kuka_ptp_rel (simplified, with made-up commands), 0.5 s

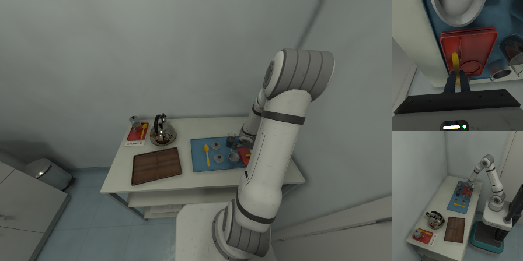R joints 19 26 135 -82 28 -33, 416 -235 923, 6 -51 -86, 100 4 4, 10. Torso joints 539. Base. Camera 4 146 1571, 69 -4 -72, -6 -100 0

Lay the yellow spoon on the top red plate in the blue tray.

PTP_REL {A1 -1.28, A2 1.38, A3 1.00, A4 -4.98, A5 3.22, A6 4.40}
GRIP(6.0)
